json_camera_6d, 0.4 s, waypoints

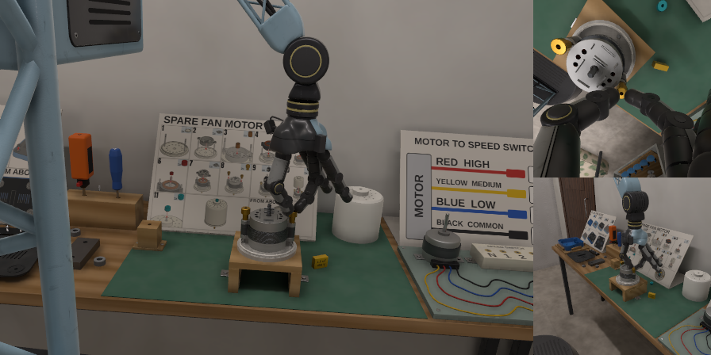R 55 52 912, -6 95 31, 81 -13 57, 5, tips 0 -16 175, 30 116 164, 0 13 177, -30 117 164. Base. Camera 1285, 6 -95 -32
{"arm": {"position": [0.055, 0.052, 0.912], "rotation": [-0.584, -0.285, 0.760, 0.809, -0.132, 0.572], "gripper": 0.005, "thumb": [0.000, -0.016, 0.175], "index": [0.030, 0.116, 0.164], "middle": [0.000, 0.013, 0.177], "ring": [-0.030, 0.117, 0.164]}, "base": [0.000, 0.000, 0.000]}

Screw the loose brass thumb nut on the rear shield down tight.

{"arm": {"position": [0.055, 0.045, 0.912], "rotation": [-0.754, -0.249, 0.608, 0.654, -0.194, 0.731], "gripper": 0.000, "thumb": [0.000, -0.015, 0.175], "index": [0.030, 0.120, 0.161], "middle": [0.000, 0.012, 0.176], "ring": [-0.030, 0.121, 0.161]}, "base": [0.000, 0.000, 0.000]}
